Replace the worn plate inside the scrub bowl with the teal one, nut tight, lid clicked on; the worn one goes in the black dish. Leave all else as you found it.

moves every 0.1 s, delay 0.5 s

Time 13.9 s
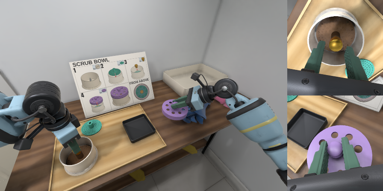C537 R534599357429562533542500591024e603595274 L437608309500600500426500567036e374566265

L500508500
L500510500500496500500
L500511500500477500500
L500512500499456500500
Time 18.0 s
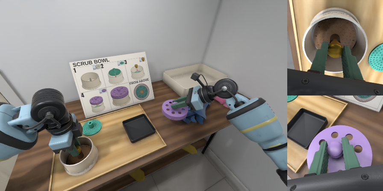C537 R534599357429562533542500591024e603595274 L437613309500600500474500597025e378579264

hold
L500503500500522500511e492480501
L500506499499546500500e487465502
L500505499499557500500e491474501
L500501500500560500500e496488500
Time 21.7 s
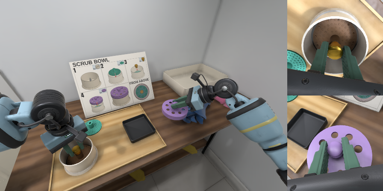C537 R534599357429562533542500591024e603595274 L437614309500600500442500418025e374563265

L501500500501440500500e500502500
L501500500500440500500
L501500500500440500500
L501500499501439500500
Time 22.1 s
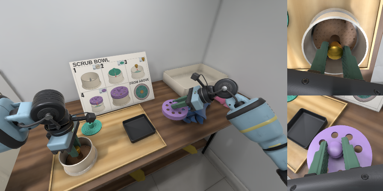C537 R535599357429562533542500591024e603595274 L437614309500600500527499404025e374565265

L501500500501439501500
L501500500500439500500e501502500
L501500500500440500500
L501500500500440500500
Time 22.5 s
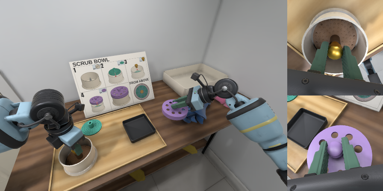C537 R535599357429562533542500591024e603595274 L437613309500600499592499461025e374566265

L501500501500440500500
L500500501500439500500e501503500
L499500501500439501500
L499500501500442501500
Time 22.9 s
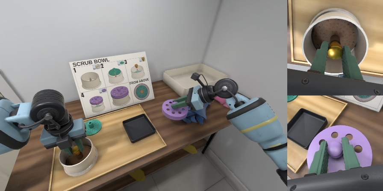C537 R535599357429562533542500591024e603595274 L437614309500600500588500548025e375568265

L500500501500462500500
hold
hold
L499500501500500500500
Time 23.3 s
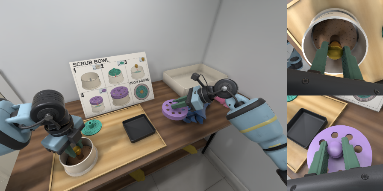C537 R534600357429562533542500591024e603595274 L437614309500600500518500598025e375570265

L499500501500502500511
L499500501500522500500
L500500501500546500500
L500500500500558500500e499493501
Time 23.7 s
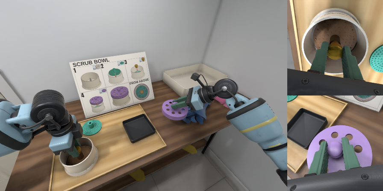C537 R534600357429562533542500591024e603595274 L437614309500600500474500596025e375571265

L500500500500560500500
L500500500500560500500
L500500500500561500500
L500500500500561500500
L499500500500560500500e498494500
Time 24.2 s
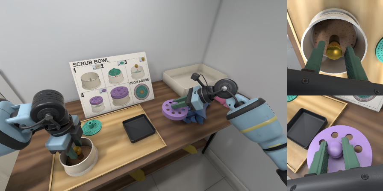C537 R534600357429562533542500591024e603595274 L437614309500600500506500600036e375571264

L499500500500560500500
L500499500500560500500
L501500500500561500500
L501500500500561500500
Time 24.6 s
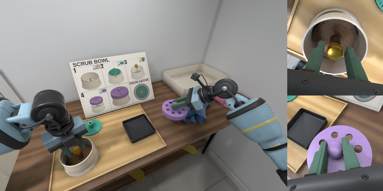C537 R534600357429562533542500591024e603595274 L437614309500600500581500558036e375569265

L500500500500560500500e499494500
L500500500500560500500
L500500500500560500500
L500500500499560500500
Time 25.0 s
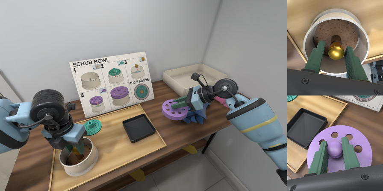C537 R534599357429562533542500591024e603595274 L437613309500600500596500473036e374566265

L500500500499560500500
L500500500500561500500
L500500500500560500500e498493500
L500500500500560500500
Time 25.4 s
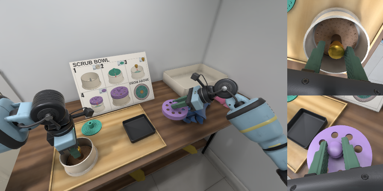C537 R535600357429562533542500591024e603595274 L437614309500600500539500408036e374565265

L500500500500560500500
L500500500499560500500
L500500500499560500500
L500500500500555500464
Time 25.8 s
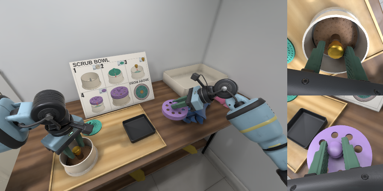C537 R535600357429562533542500591024e603595274 L437614309500600500452500412036e374564265

L500500500500516500500
L499500500500470500500e500499500
L499500500500445500500
L499500500500440500500
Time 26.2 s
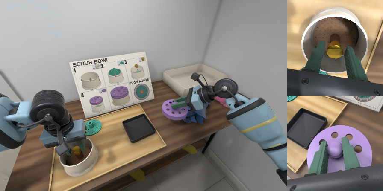C537 R534599357429562533542500591024e603595274 L437613309500600500402500481036e374562265

L500500500500439500500
L500500500500439500500
L501500500500440500500e501500501
L501500500500440500500
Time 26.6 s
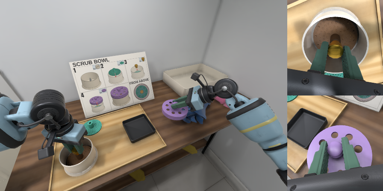C537 R534599357429562533542500591024e603595274 L437613309500600500400500505025e374562265

L501500501500440500500
L500500501500439501500
L500500501500439501500
L500500501501439500500
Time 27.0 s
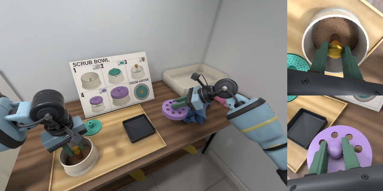C537 R535599357429562533542500591024e603595274 L437613309500600500434500425025e374564265

L500500501501440500500e500500500
L500500501501440500500
L499500501501440500500
L499500501500439500500
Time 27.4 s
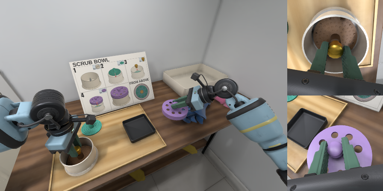C537 R534599357429562533542500591024e603595274 L437613309500600499516499401025e374565265

L499500501500439501500
L499500500500440501500
L500500500500440500500e500501500
L500499500500440501500
